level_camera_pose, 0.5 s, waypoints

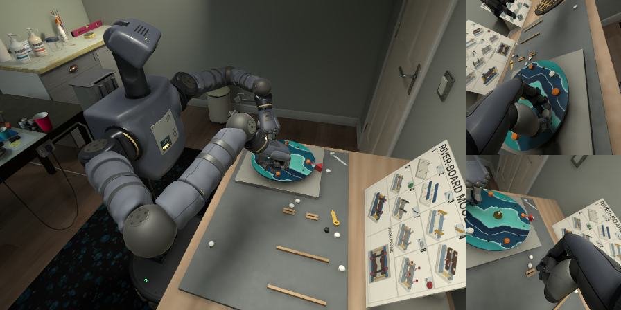R 94 558 592, 0 100 0, 93 0 36, 0, tips 21 44 80, 17 48 124, 6 44 75, -10 40 66, -23 39 60. L 97 663 864, 0 100 0, -20 0 98, 9, tips 15 -35 124, 23 -58 125, 6 -58 124, -10 -43 56, -22 -42 51. Base. Camera 742, -3 64 77, 100 5 0
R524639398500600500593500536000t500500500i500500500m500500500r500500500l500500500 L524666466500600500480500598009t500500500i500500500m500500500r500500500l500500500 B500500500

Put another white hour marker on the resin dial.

R523639397 L524668466500600500480500598000t501493498i499505498m500503499r499500500l501501501
